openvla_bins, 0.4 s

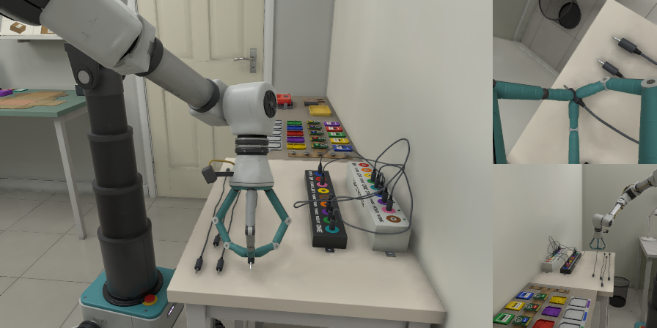R 8 187 618, -1 100 2, 4 -2 100, 7, tips 0 -9 164, 9 3 167, -10 4 166. Base. Camera 426, 0 -93 -38

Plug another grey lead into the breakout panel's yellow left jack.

128 115 133 135 139 132 0 128 128 128 128 128 128 129 129 127 128 128 128
